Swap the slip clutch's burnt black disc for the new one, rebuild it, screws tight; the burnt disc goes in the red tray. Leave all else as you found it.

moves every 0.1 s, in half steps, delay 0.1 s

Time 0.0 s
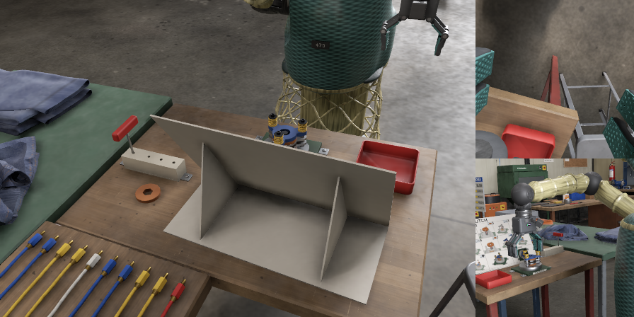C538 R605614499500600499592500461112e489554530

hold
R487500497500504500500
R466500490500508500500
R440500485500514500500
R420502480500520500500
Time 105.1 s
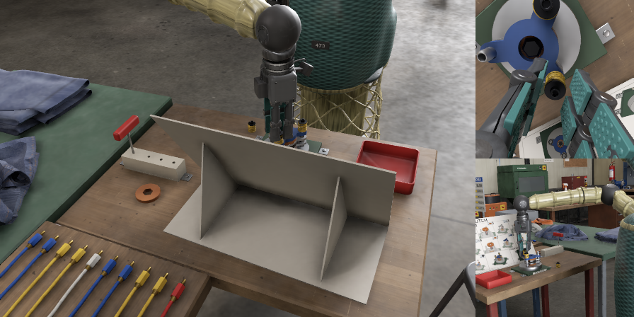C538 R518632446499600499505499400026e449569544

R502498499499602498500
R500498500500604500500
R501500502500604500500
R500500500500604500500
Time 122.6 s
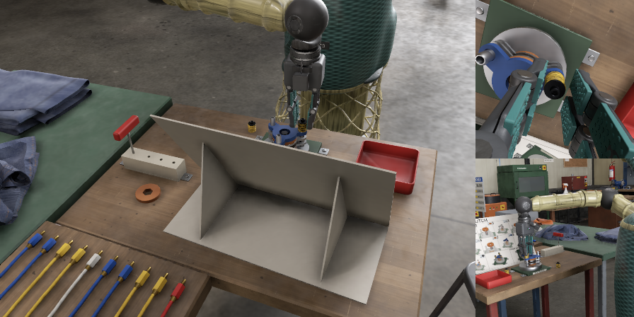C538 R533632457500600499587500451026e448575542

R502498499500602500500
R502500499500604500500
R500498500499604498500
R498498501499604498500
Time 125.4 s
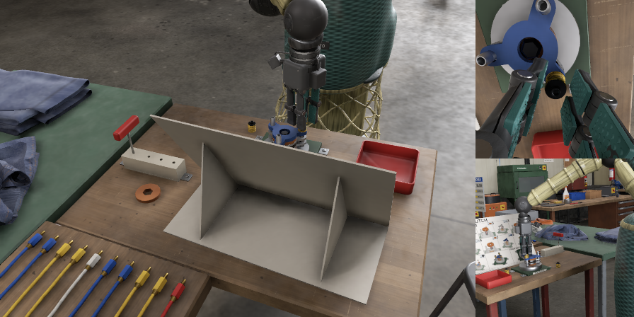C538 R533632457500600499575500566025e493521557

hold
hold
R500500500500488500500
R500500500500448500500
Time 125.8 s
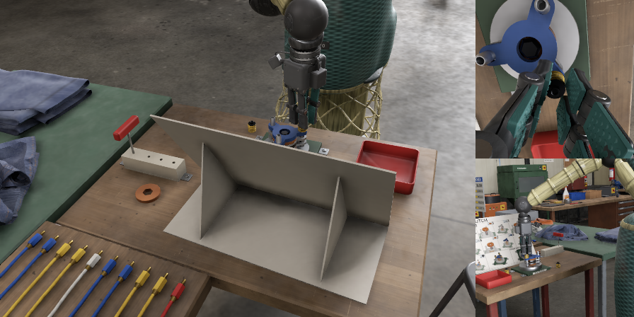C538 R533632457500600500574500567017e492522557

R500500500500410500500
R500500500500394500500
R500500500500392500500
R500500500500392500500
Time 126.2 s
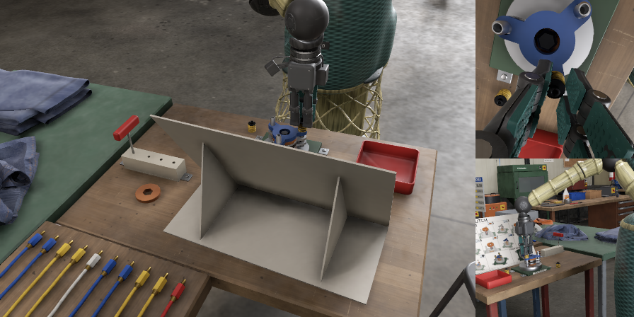C538 R533632457499600499516501599017e479530554

R500500500502392499500
R500500500502392499500
R500500500501390498500
R500500500499392498500
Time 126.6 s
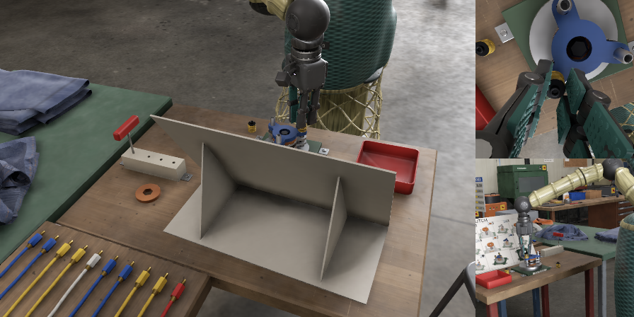C538 R533632457499600500438500579017e467541551

R500500500500392500500
R500500500500390500500
R500500500502390499500
R500500500502392499500
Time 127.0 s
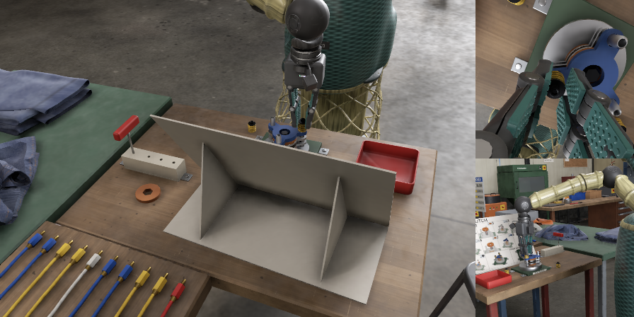C538 R533632457499600499400499507017e459551548

R500500500500392500500
R500500500500394500500
R499500498502394499500
R499500498502396499500
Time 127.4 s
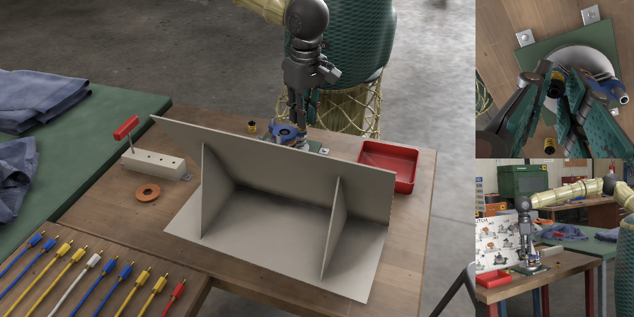C538 R533632457499600499434499425017e454560546

R499500498500396500500
R499500498500396500500
R499500498500396500500
R499500498500398500500
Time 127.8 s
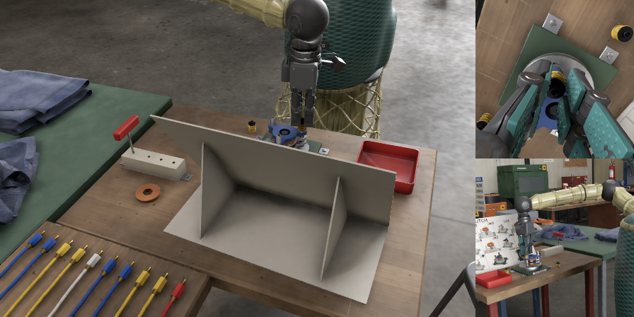C538 R533632457500600499507499400017e450568544

R499500498500398500500
R499500498500396500500
R499500498500396500500
R499500498500396500500
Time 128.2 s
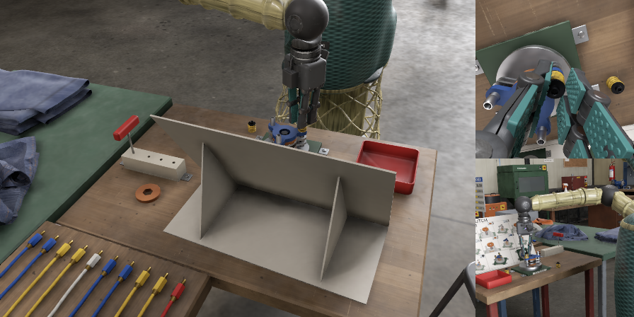C538 R533632457500600499576500435017e448574542

R499500498500396500500
R499500498500396500500
R499500498500396500500
R499500498500418500500
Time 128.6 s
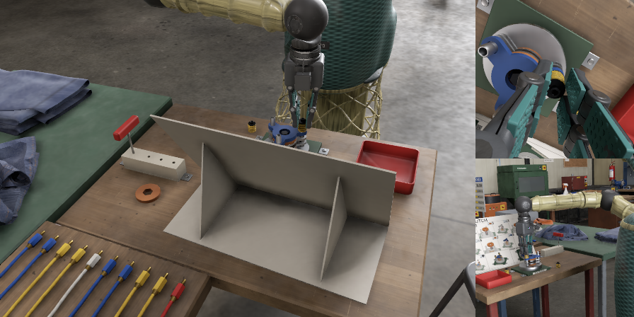C538 R532632457500600499600500499017e447580541

R499500498500458500500
hold
hold
R500500500500500500500
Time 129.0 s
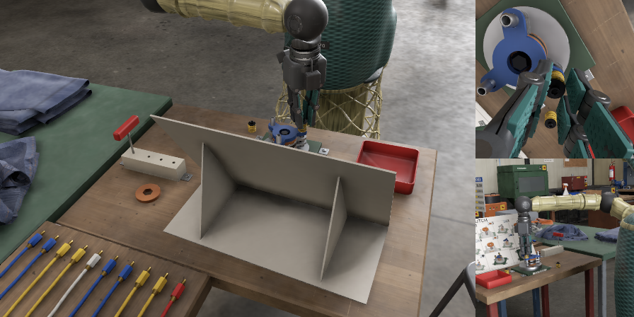C538 R532632457500600500596500528017e447582541

hold
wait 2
R500500500500500500500
hold
hold
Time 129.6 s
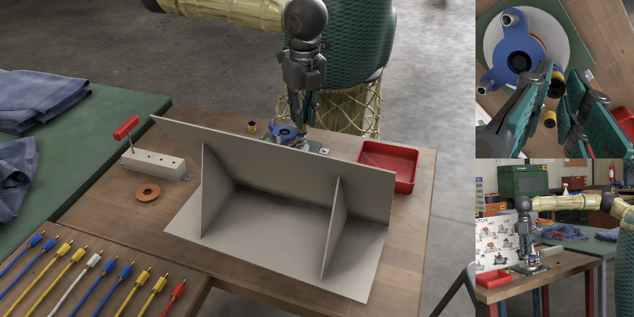C538 R532632457501600500596500529017e447582541

hold
hold
R500500500500502500510
R500500500500502500509
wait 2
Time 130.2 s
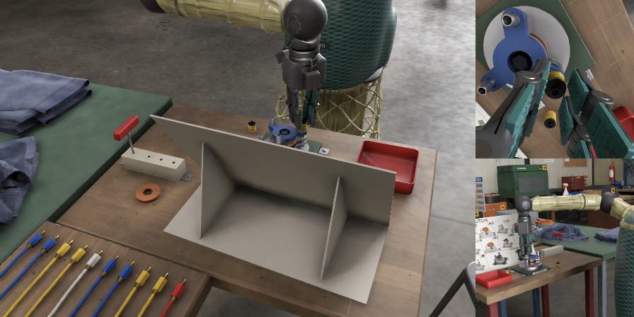C538 R532632457501600500596499528026e446582541

R502500499501522502500
R502500499501558502500
R502500499498584501500
R500500500498596501500
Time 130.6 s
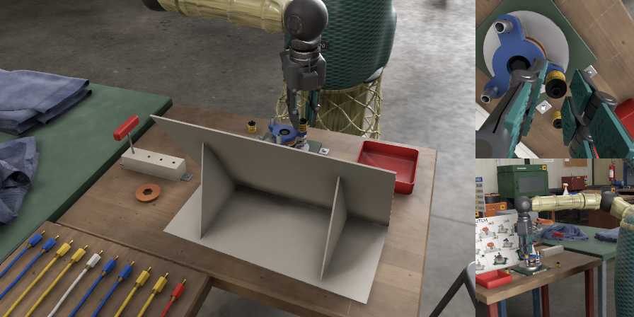C538 R532632457500600499600500499026e447578541

R500498500500602500500
R502498499499604498500
R502498499500604500500e506476507
R501500502500602500500
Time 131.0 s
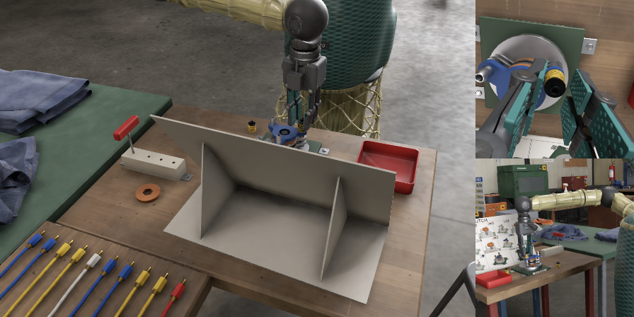C538 R532632457500600499570499429026e449572543

R500500500500602500500
R501498502500604500500
R502498499500604500500
R500500500500602500500
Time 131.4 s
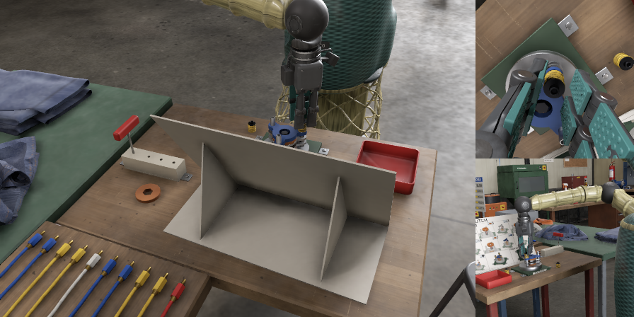C538 R533632457499600499499499400026e452565544

R500500500498604501500
R501498502498604501500
R502498501499602498500
R502500499499604498500
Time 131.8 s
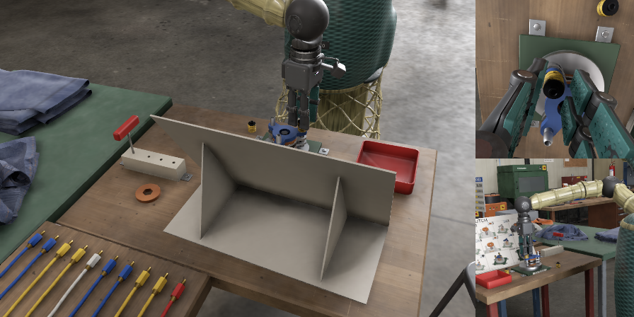C538 R533632457500600499422499438026e455557547

R500498500500608500500
R500498500500608500500
R500498500500608500500
R500498500500608500500
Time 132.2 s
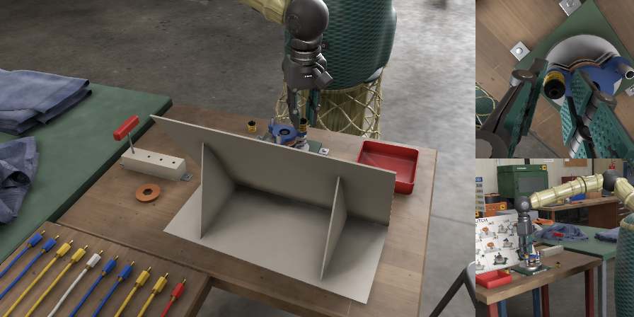C538 R533632457500600500400500505026e461548549

R500498500500610500500
R501500502500610500500
R501500502500610500500
R500498500498608501500
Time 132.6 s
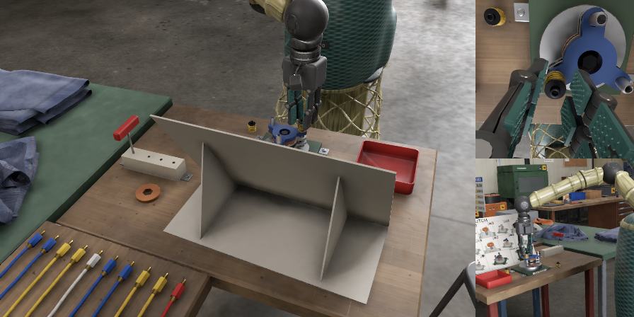C538 R533632457500600500437500578026e469538552

R502498499499608502500
R502498499500610500500
R500498500500610500500
R498498501500608500500
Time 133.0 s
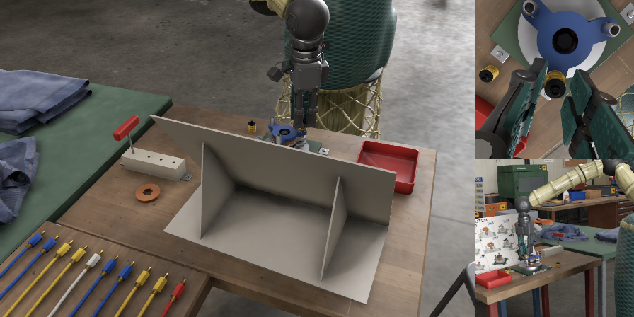C538 R533632457500600500526500597026e482528555

R500498500500608500500
R502498499500584500500
R500498500500538500500
R500500500500508500500
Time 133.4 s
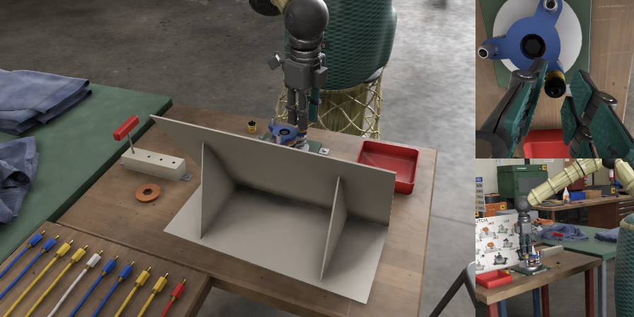C538 R533632457500600500575500567026e492522557

hold
R500500500500500500474
hold
hold
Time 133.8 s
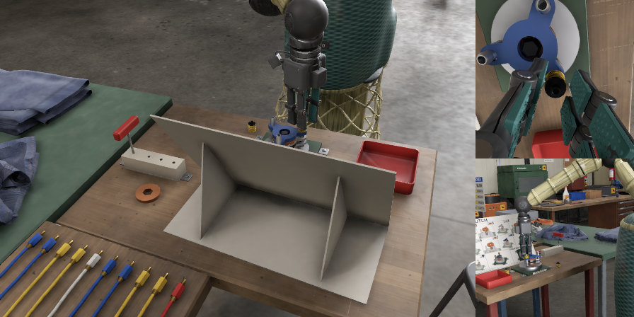C538 R533632457500600500575500566018e492522557

R500500500
R500500500498474501500
R500500500500430500500
R500500500500400500500
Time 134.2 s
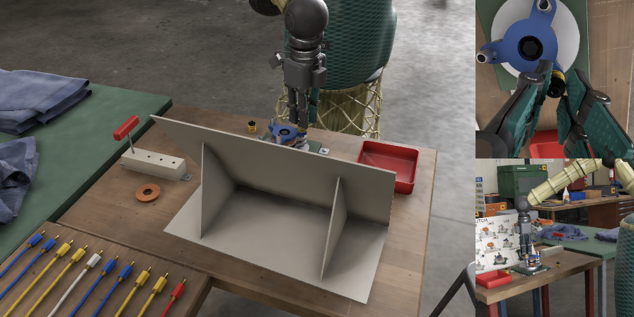C538 R533632457500600499565501576017e487524556

R500500500500390500500
R500500500500390500500
R500500500500390500500
R500500500502392499500
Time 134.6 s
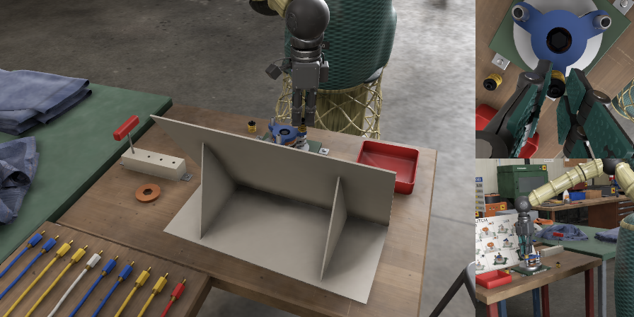C538 R533632457499600499477501597017e474534553

R500500500502392499500
R500500500500390500500
R500500500499390498500
R500500500502390499500
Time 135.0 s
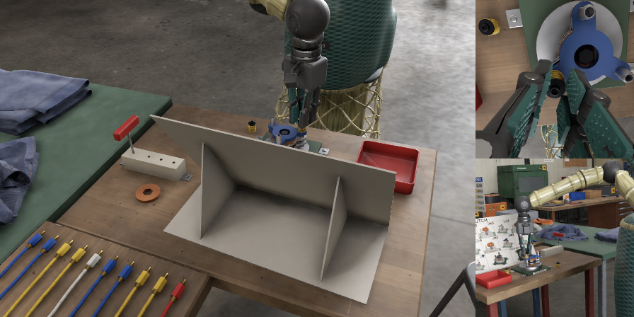C538 R533632457499600499413500549017e463545550

R500500500502390499500
R502500499500392500500
R500500500500392500500
R500500500502394499500
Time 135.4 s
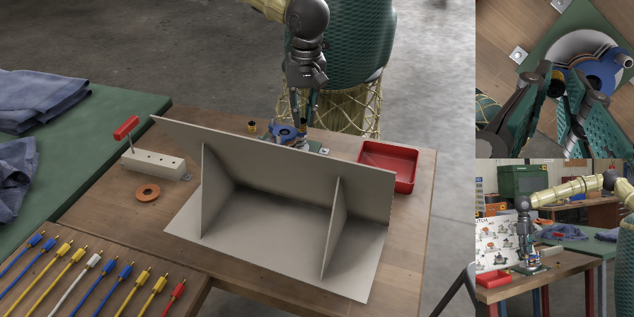C538 R533631457499600499402499478017e457554547

R500500500502394499500
R500500500499394498500
R500500500499396498500
R500500500502396499500
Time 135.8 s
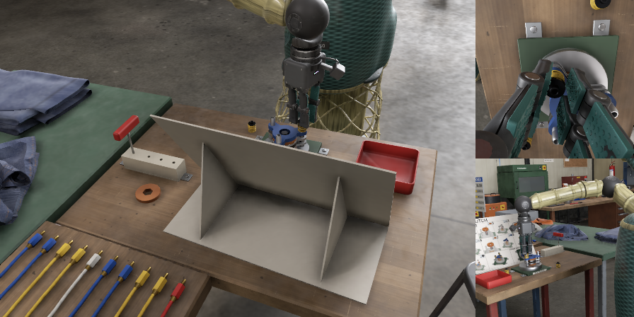C538 R533631457500600499448499414017e452563545

R502500499500396500500
R502500499500396500500
R500500500500396500500
R500500500500396500500
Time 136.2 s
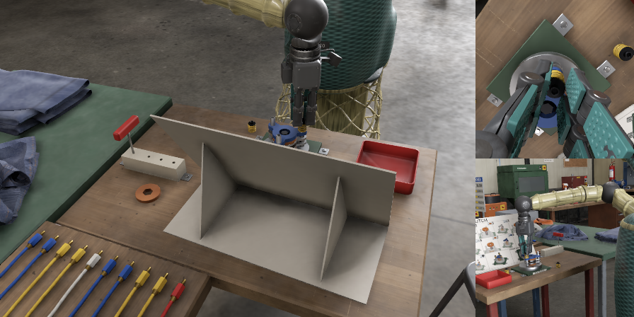C538 R533631457500600499535499406017e449570544

R500500500500398500500
R500500500500396500500
R500500500500396500500
R500500500500396500500
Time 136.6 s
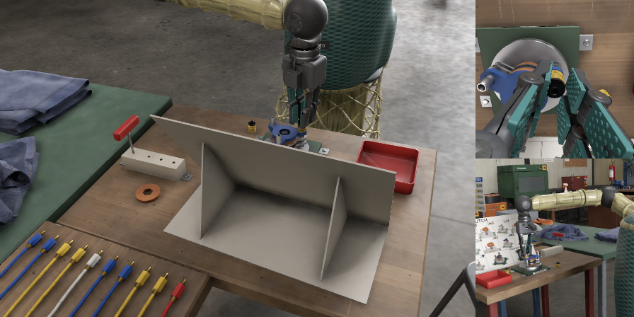C538 R532631457500600499591499458017e447577542

R500500500501396502500
R500500500501400502500
R500500500500430500500
hold
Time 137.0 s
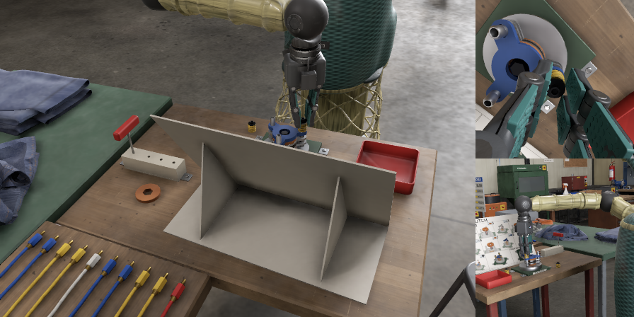C538 R532631457500600499597500526017e447581541

R500500500500496500500
hold
R500500500500500500510
R500500500500500500509
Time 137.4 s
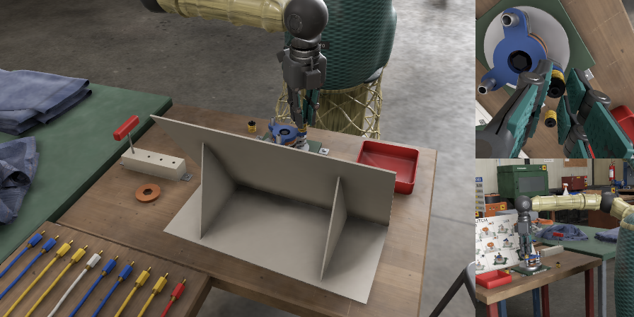C538 R532631457500600499596500528019e447581541

hold
hold
R501500502500504500500
R501500502500536500500
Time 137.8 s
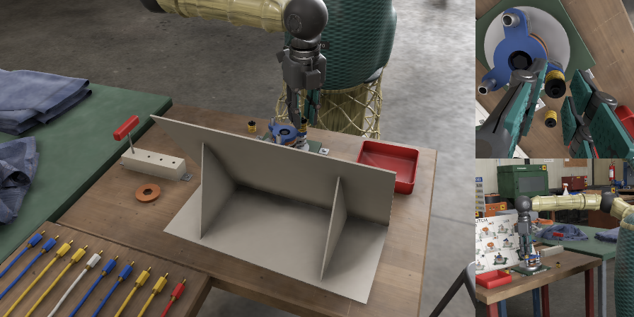C538 R532631457500600499596500526026e447581541

R500500500500578500500
R502500499500598500500e505478505
R502500499500604500500
R500500500500604500500
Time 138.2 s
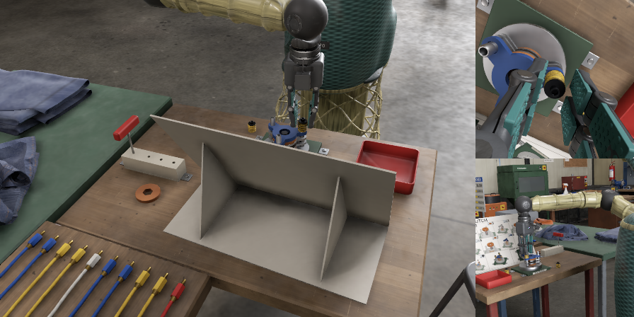C538 R532632457500600499592500460027e448577542

R502498499500604500500
R502500501500604500500
R500500500500604500500e508474506
R500498500500604500500
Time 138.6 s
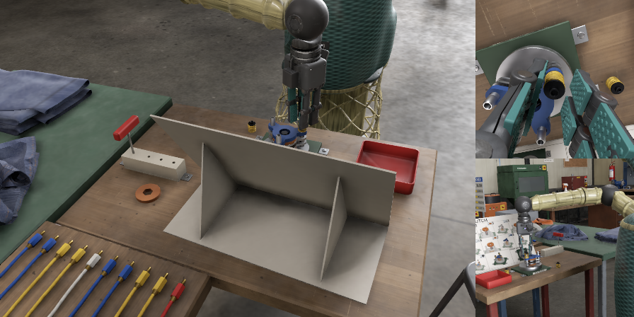C538 R533632457500600499526499404027e450570543

R500500500500604500500
R502500499498604501500
R501498502500604500500
R500498500500602500500
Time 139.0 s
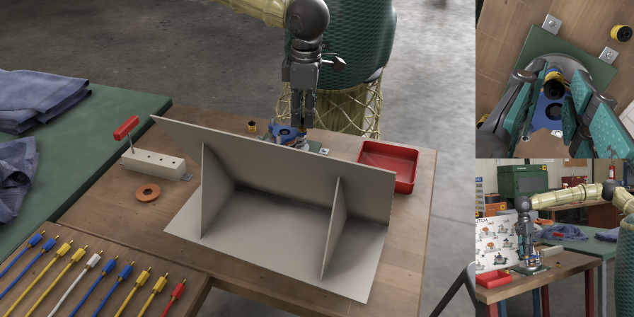C538 R533632457500600499458499409027e453562545

R500500500500602500500
R502500499498604501500
R500500500498604501500
R501498502499602498500
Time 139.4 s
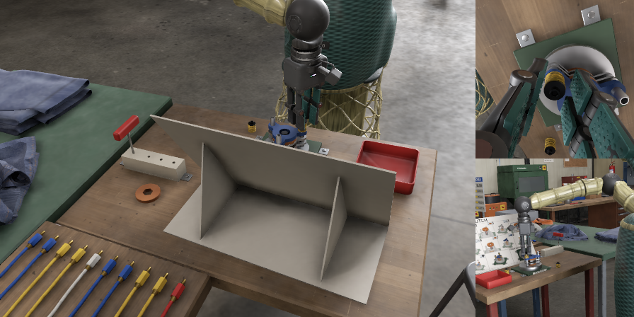C538 R533632457499600499406499466027e457554547

R500498500499606498500
R500500500500608500500
R500500500501610502500
R500498500500608500500
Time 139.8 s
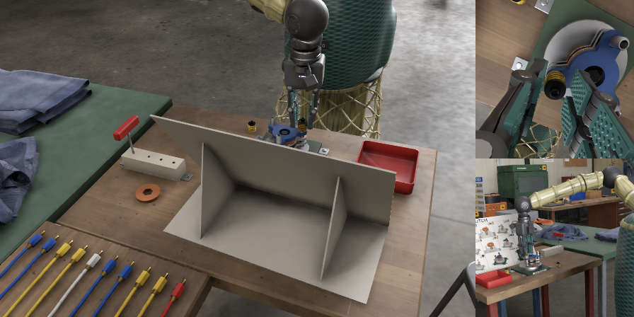C538 R533632457500600500411500546027e463545550

R500498500500608500500
R500500500500608500500
R502500499498608501500
R500498500498610501500
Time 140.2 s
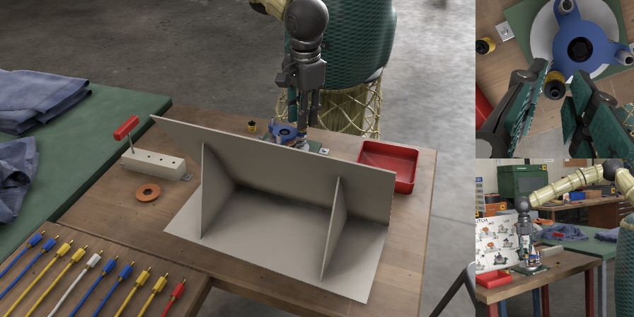C538 R533632457500600500474500597027e473535553

R501498502500608500500
R500498500500608500500
R500500500500610500500
R502498499500602500500
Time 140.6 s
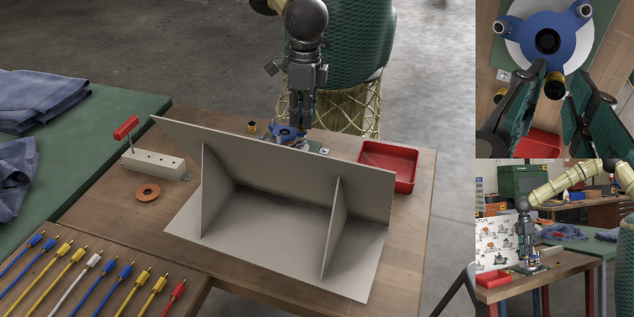C538 R533632457500600500554500584027e486525556

R500498500500562500500
hold
R500502500500502500500
R502500499500500500474
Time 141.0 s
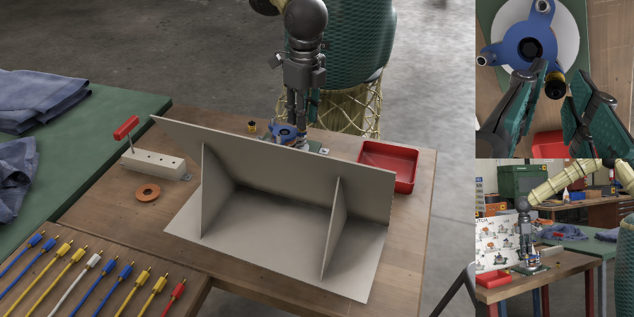C538 R533632457500600500575500566026e491522557

hold
hold
R500500500
R500500500500492500500
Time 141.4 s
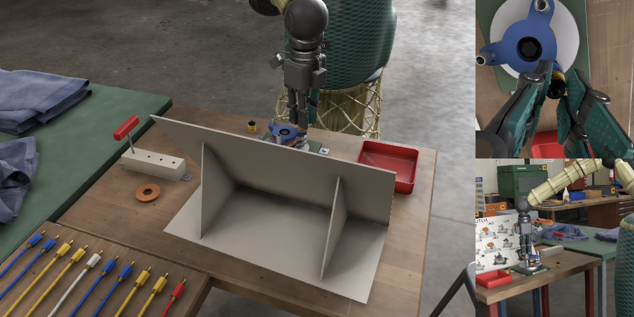C538 R533632457500600500575500566017e491522557

R500500500500452500500
R500500500500412500500
R500500500500394500500
R500500500500392500500
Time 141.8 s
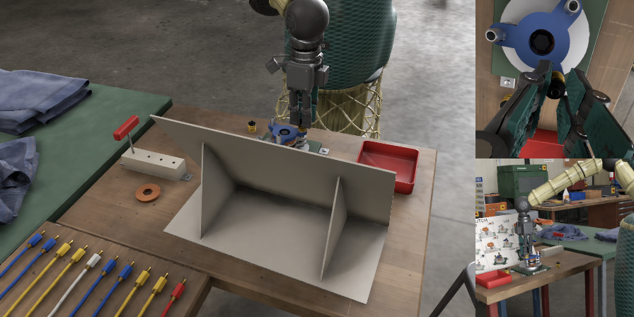C538 R533632457500600500529500596017e481528555

R500500500500390500500
R500500500499390498500
R500500500501390498500
R500500500502390499500
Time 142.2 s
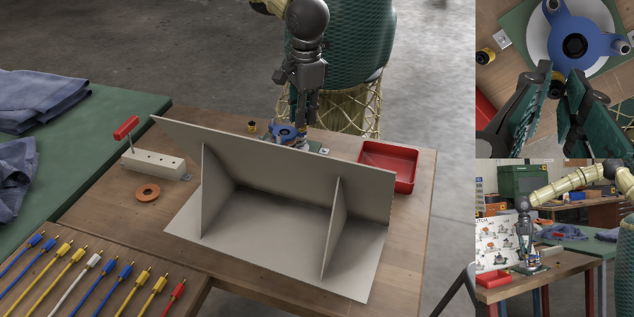C538 R533632457500600499448500586017e468539552

R502500499500392500500
R502500499500392500500
R500500500500392500500
R500500500502392499500
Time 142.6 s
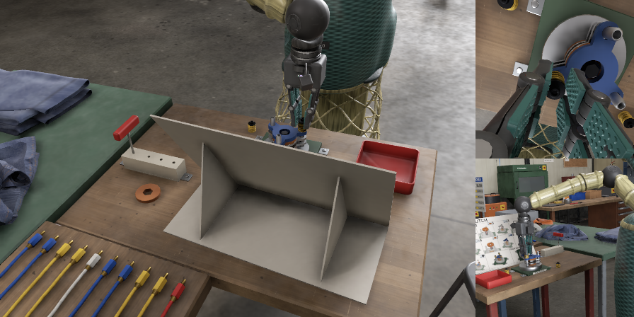C538 R533632457499600499402499520017e460549549

R500500500502392499500
R500500500499396498500
R500500500499396498500
R500500500502396499500
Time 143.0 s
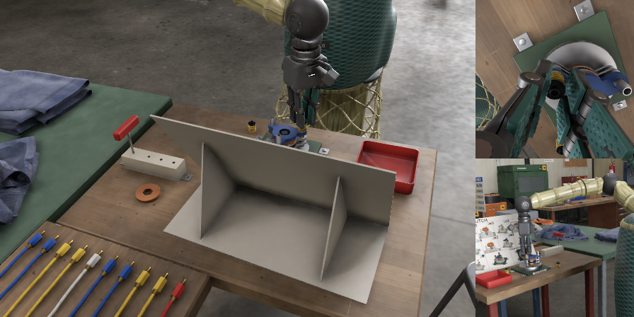C538 R533632457500600499418499443017e454558547

R500500500500396500500
R500500500500396500500
R500500500500396500500
R500500500500396500500
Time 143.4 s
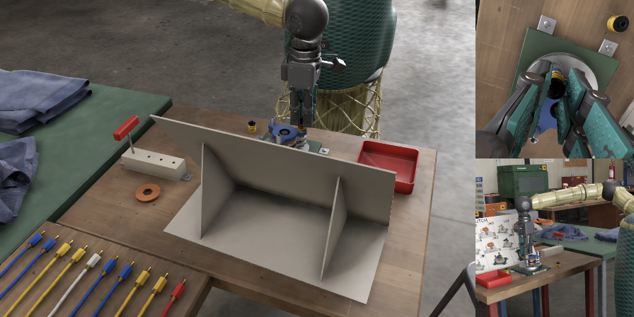C538 R533632457500600499494499400017e451566545

R500500500500398500500
R500500500500396500500
R500500500500396500500
R500500500501396502500
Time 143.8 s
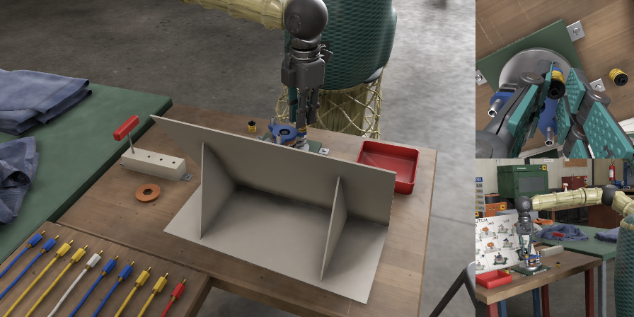C538 R533632457500600499559499419017e448573543

R500500500501396502500
R502502499500396500500
R500502500500398500500
R501500502500398500500
